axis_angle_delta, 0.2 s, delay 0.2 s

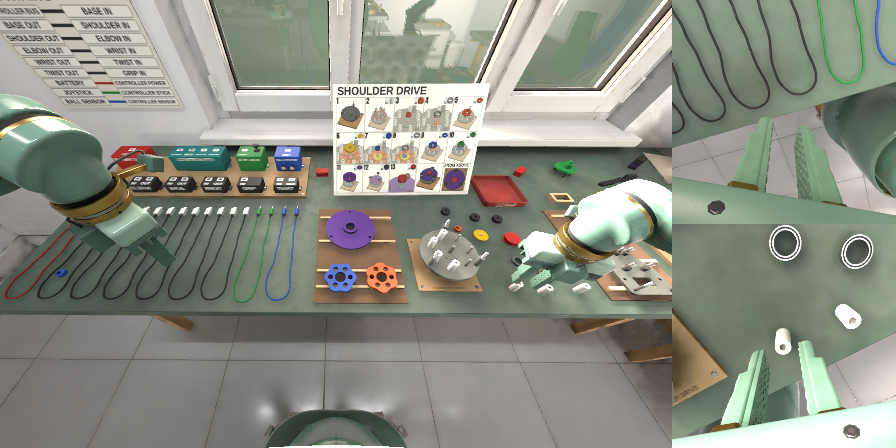R 419 -405 51, -1 0 -100, -32 -95 0, 25. L 416 304 158, 0 0 -100, -52 -85 0, 20. Base. Head 0 51. Camera 213 0 494, 63 0 -78, 0 -100 0

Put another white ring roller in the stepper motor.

right position: -0.1 0.1 -2.3; rotation: 0.03 -0.89 -0.46 0.1
left position: 0.0 0.0 0.0; rotation: 0.15 -0.89 0.43 0.1
base: 0.0 0.0 0.0
